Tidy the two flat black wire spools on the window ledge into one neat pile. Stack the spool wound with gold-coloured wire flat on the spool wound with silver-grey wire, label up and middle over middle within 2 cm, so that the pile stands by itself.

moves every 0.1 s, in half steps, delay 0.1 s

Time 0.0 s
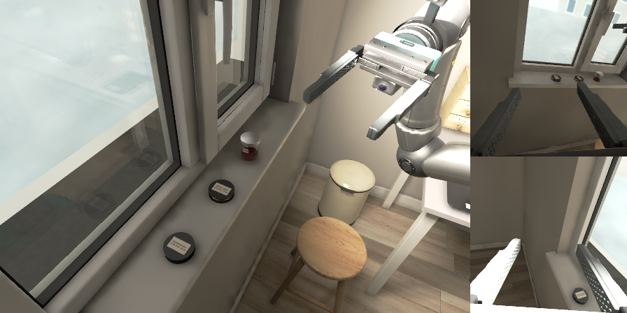C543 R532550321428525436433497574080e598599359 L550573219433519572565470569080e639608163

hold
R495512508501504497500
R488530518500512493500
R478548528501520487500
R472562537501526483500
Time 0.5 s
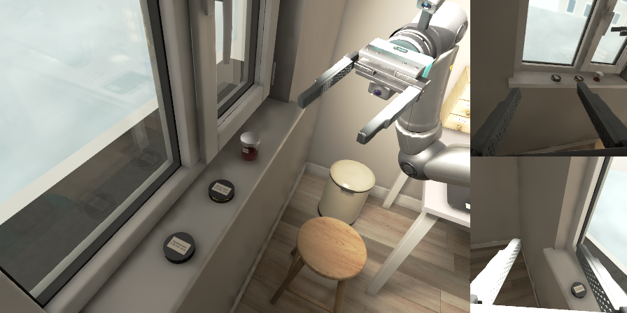C543 R529556324424529442439500579080e600601358 L550573219433519572565470569080e639608163

R469572544501528480500
R470574546501528480500
R470572546501530480500
R470572546501530480500
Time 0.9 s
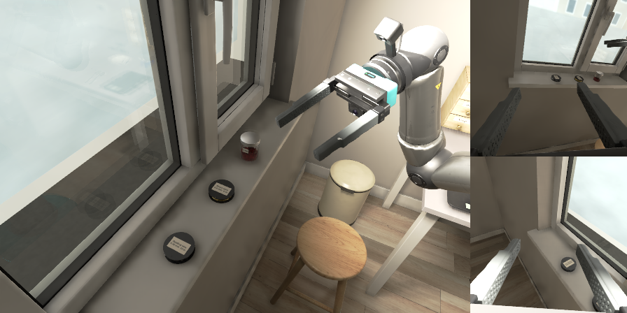C543 R523572334419541459458507591080e606605356 L550573219433519572565470569080e639608163

R473572546501530480500
R473572546501530480500
R473570546501530480500
R473570543501530480500
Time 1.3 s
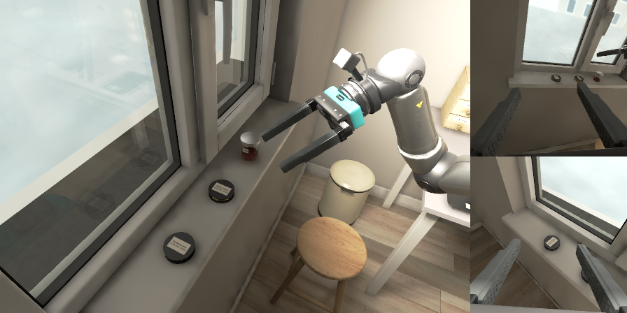C543 R517588344419554478481511598080e609607355 L550573219433519572565470569080e639607163

R473570543503530482500
R476568544503530482500
R478568543501530480500
R477568541501530480500
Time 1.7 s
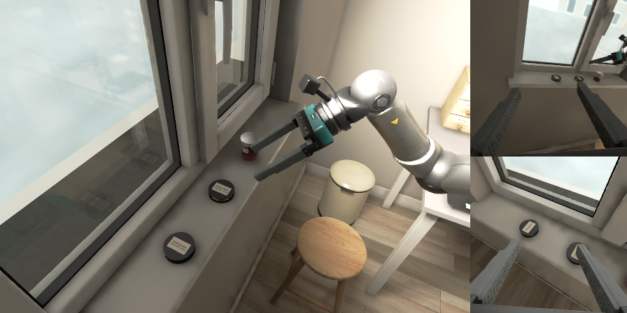C543 R511603354425566497505511599080e609607356 L550573219433519572565470569080e639607163

R476566540501530480500
R476564540501528480500
R477564538500528481500
R478564536503530482500
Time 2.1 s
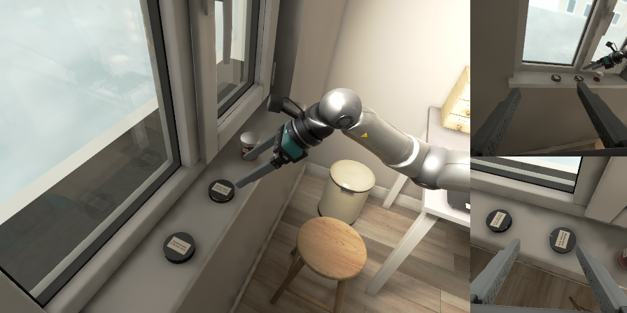C543 R506618362437576512528507596080e603604357 L550573219433519572565470569080e639607163

R480560532503528482500
R481552529501526483500
R484544522500522486500
R488532515501516490500
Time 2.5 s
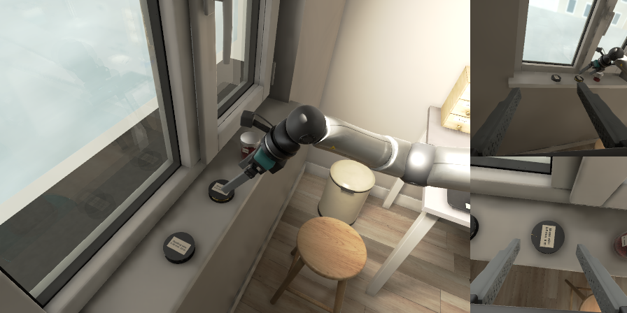C543 R502630369451584525547501588080e595602356 L550573219433519572565470569080e639607163

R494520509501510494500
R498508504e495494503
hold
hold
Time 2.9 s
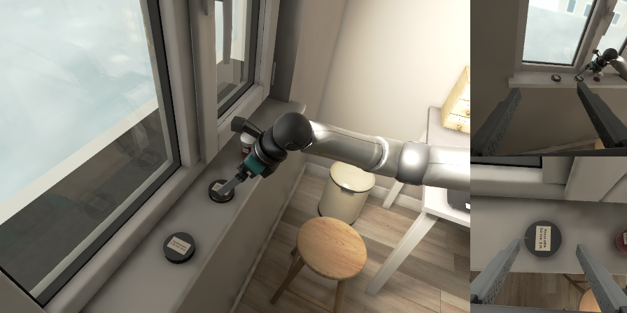C543 R501633370454585527551500586080e593601356 L550573219433519572565470569080e639608163

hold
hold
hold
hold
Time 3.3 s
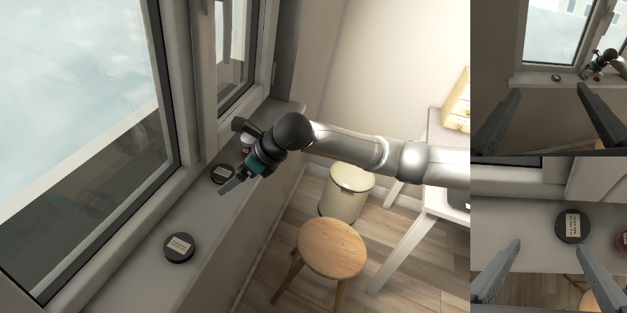C543 R501632370454585527550500586080e593601356 L550573219433519572565470569080e638608163

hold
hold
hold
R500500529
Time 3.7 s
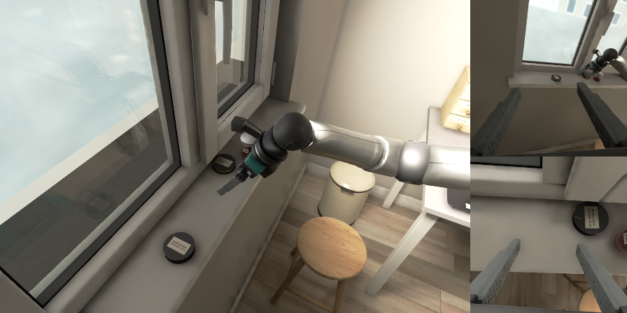C543 R501632370454585527550500586080e593601356 L550573219433519572565470569080e638608163

R500502559
R500502578500498500500
R500502585500498500500
R501500571
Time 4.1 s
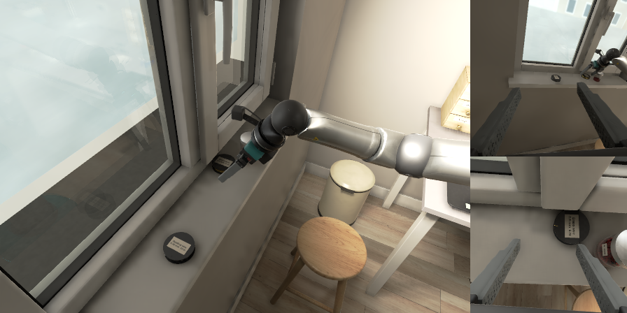C543 R501633385454585526550500587080e594597359 L550573219433519572565470569080e639608163

R500500552
R498500527
R499500510
hold
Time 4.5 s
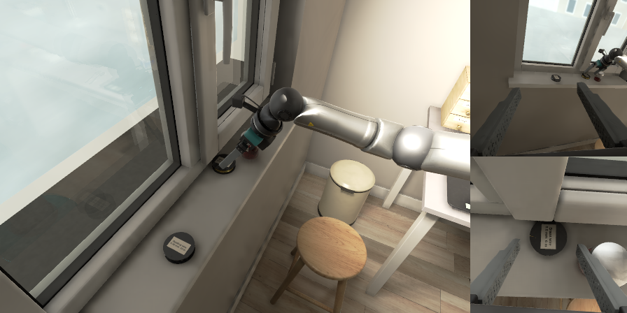C543 R501633392454585526550500587080e593595360 L550573219433519572565470569080e639608163

hold
R491518504
R482536509
R480540510
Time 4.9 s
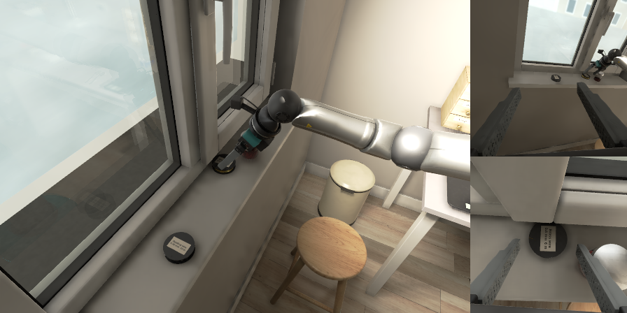C543 R499635394453584528550499587080e591594359 L550573219433519572565470569080e638607163

R482552509
R484558508
R491562504
hold
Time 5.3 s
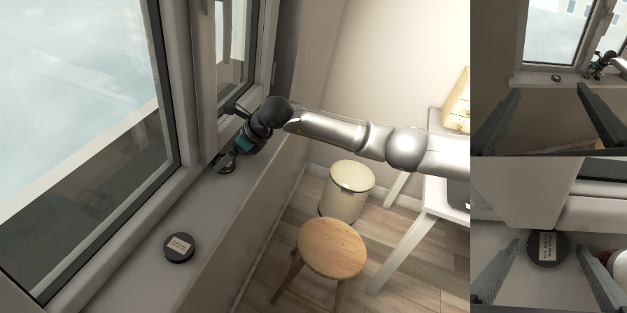C543 R496643395456585528550498587080e587595357 L550573220433519572565470569080e639608163

hold
hold
hold
hold
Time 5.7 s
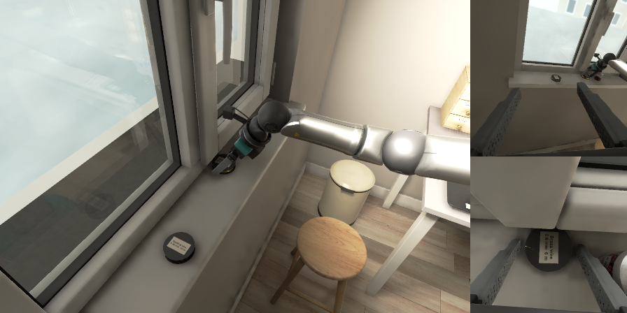C543 R496643395454585527550500587080e587595357 L550573219433519572565470569080e638608163

R500500500
R500500500500500500481
hold
R500500500
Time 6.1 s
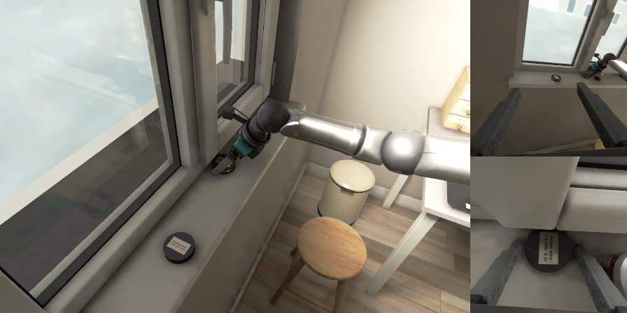C543 R496643395454585526550500587065e587595357 L550573219433519572565470569080e639608163

hold
hold
R500500500500500500495
R496488491500498500500
R490470473500496500500
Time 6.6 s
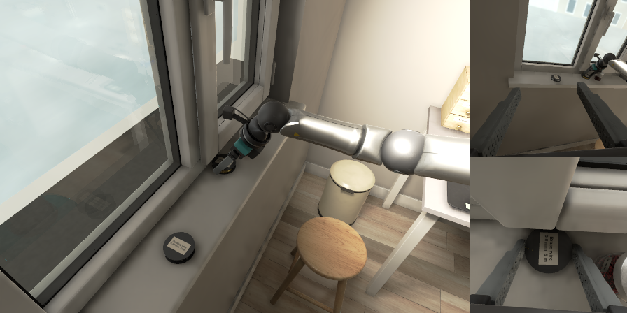C543 R496643395454585526549500587065e587595357 L550573219433519572565470569080e639608163

R484460449500494500500e494502494
R475462421500488500500e488508489
R469472401500486500500e482510483
R465482394500486500500
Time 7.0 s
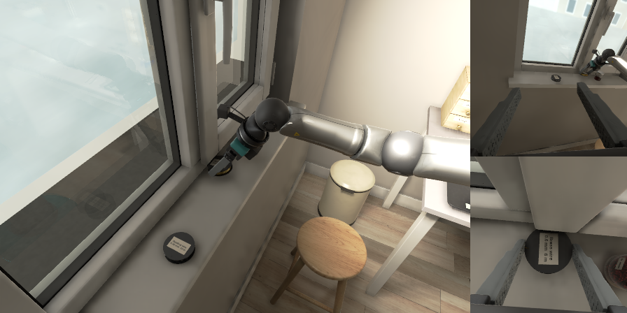C543 R491635382452585523544500590065e585596355 L550573219433519572565470569080e638608163

R465488394498486501500
R465492394498486501500
R467496393500486500500
R466500391499486498500e464502466
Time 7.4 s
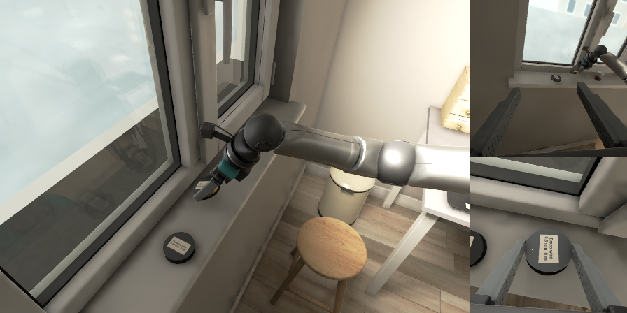C543 R484633358450585518534500594065e578598348 L550573219433519572565470569080e639608163

R466504396499486498500e464500466
R469506404500486500500e467502464
R474508419498486501500e474498474
R480510439498488501500e483494485
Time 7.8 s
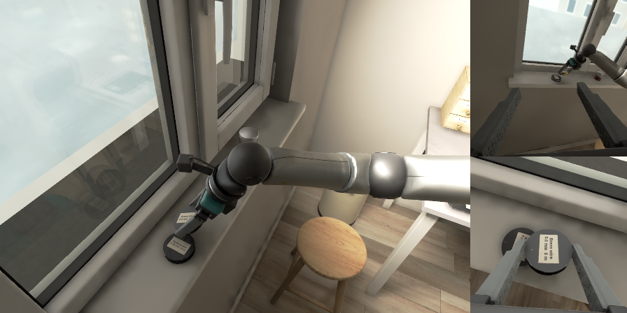C543 R477633336449585513524499597065e571598341 L550573219433519572565470569080e639607163

R488510463500490500500
R495504484
hold
hold
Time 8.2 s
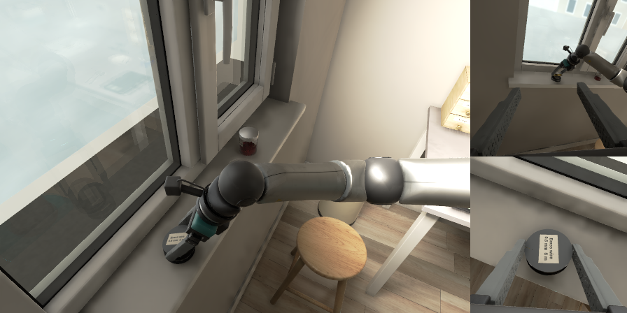C543 R474635329448585510519500598065e569598340 L550573219433519572565470569080e639607163

hold
hold
R499502503501500513500
R499504503505500526500
R499506503507500533500
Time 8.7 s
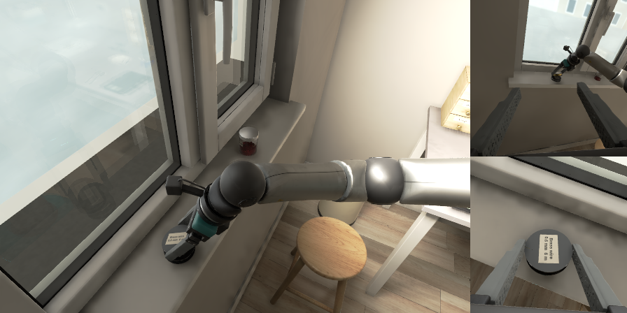C543 R474635330443581511519500598065e573600342 L550573219433519572565470569080e639607163

R498508501506500534500
R498510501505500526500
R498506501504500517500
R492498488503500515500e503486519
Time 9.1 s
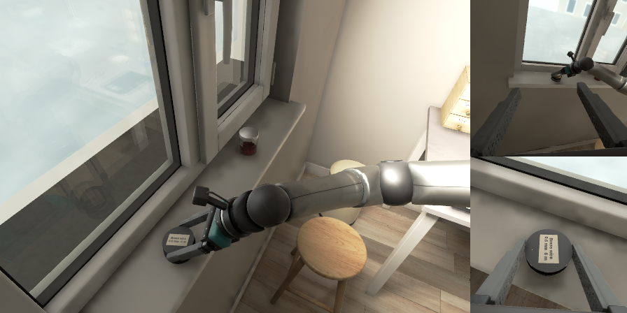C543 R474637330427567514519500598065e581605345 L550573219433519572565470569080e639607163

R492496484501498513500e485438547
R503508505501500509500e483412559
R508520516e487426542
R508518512e487454520
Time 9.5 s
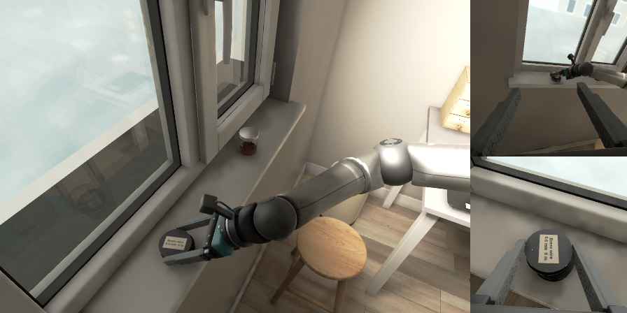C543 R474638329421560515518499598065e578591354 L550573219433519572565470569080e639607163

Re493478507
hold
hold
hold
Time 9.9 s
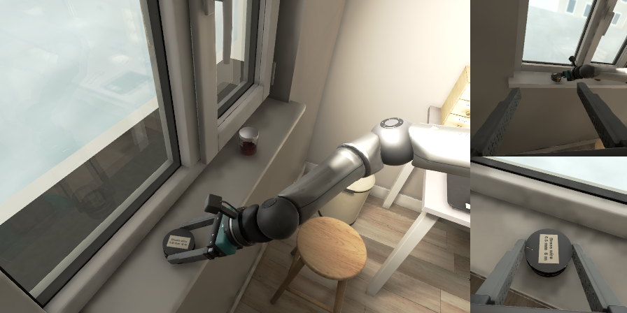C543 R474639330421559514518501598065e578587355 L550573219433519572565470569080e639607163

R500500500500500500500
hold
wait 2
R500500500500500500515
hold
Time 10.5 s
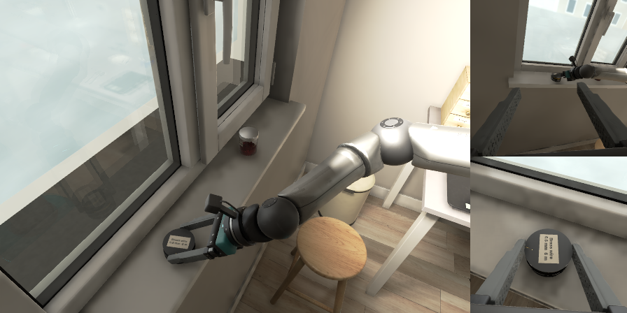C543 R474639330421559514518501598069e578588356 L550573219433519572565470569080e639607163

hold
hold
R500498500
R503486501501500497500
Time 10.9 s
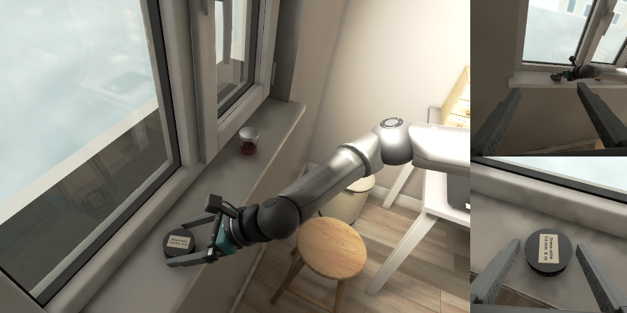C543 R474639330421559514518501598080e578587356 L550573219433519572565470569080e639607163

R509470499501502494500
R517458496499502487500
R526454495496500479500
R532452494495500474500
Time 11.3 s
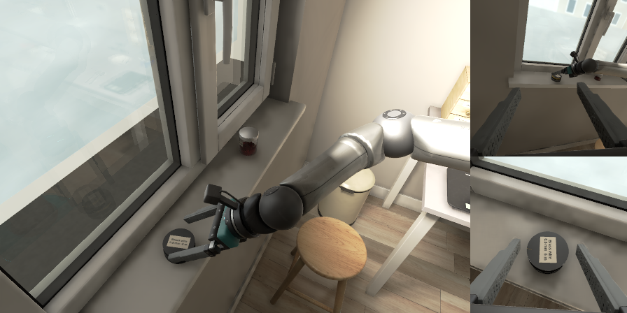C543 R478630329427567514519500598080e577582358 L550573219433519572565470569080e639607163

R538456492496500472500
R540462491495498474500
R536468493496498479500
R521482496497500488500
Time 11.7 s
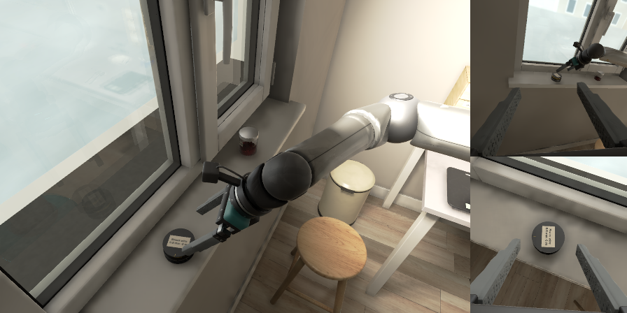C543 R486622328440580511518500598080e577576360 L550573219433519572565470569080e639607163

R506494498
hold
hold
hold
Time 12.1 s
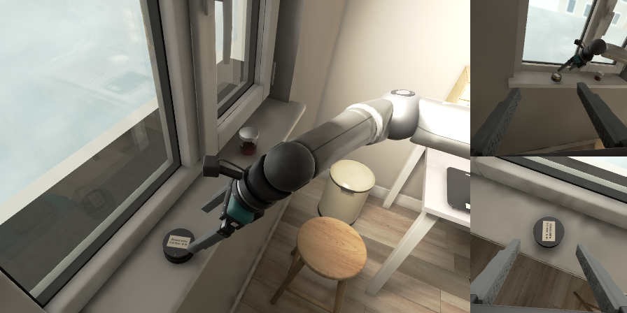C543 R487621328442581511518500598080e577575360 L550573219433519572565470569080e639607163

hold
hold
hold
hold
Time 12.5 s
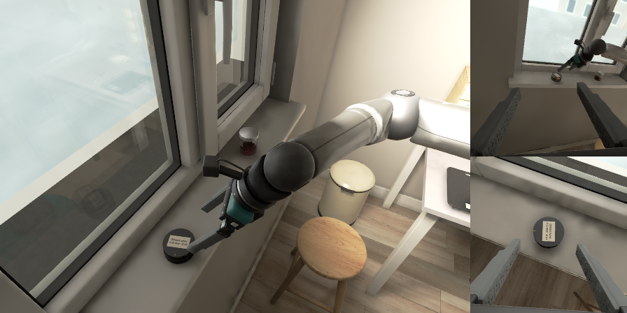C543 R487621328442581511519500598080e577575360 L550573219433519572565470569080e639607163

hold
hold
hold
hold
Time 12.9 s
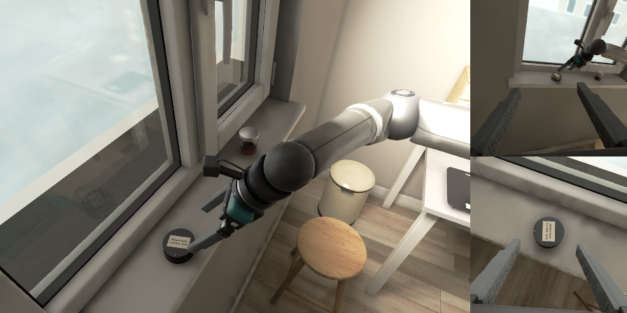C543 R487621328442581511519500598080e577575360 L550573219433519572565470569080e639607163

done
